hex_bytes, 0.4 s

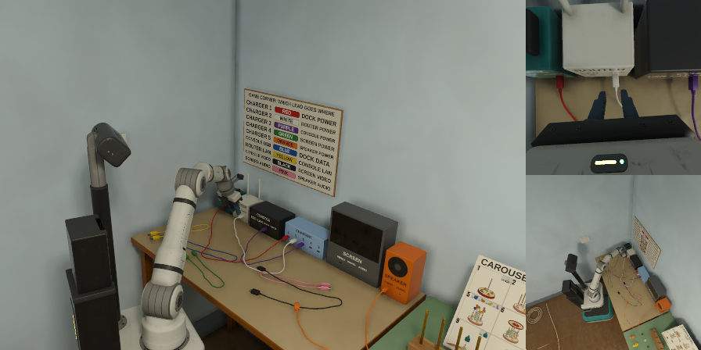R -97 898 1873, 27 91 30, 74 0 -67, 27. Base. Camera 970, 1 36 93, 100 -3 0

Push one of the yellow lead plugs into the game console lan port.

5D466667AA4C8142CDC1C800800800
